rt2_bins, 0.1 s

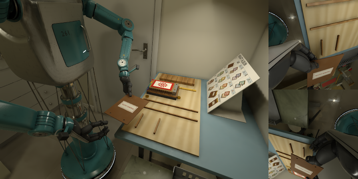R 369 -242 116, 70 72 -2, -4 1 -100, 24, tips 15 27 124, 21 67 125, 5 66 125. L 409 -8 123, 43 -90 -3, 1 -3 100, 0, tips 15 -40 124, 21 -51 125, 5 -52 125. Base. Camera 593 -593 540, -23 82 -52, 97 26 -1

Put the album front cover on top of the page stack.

0 128 128 128 128 128 128 190 128 128 128 128 128 128 128 128 128 129 132 129 129 129 135 255 128 128 128 128 128 128 128 128 128 128 128 128
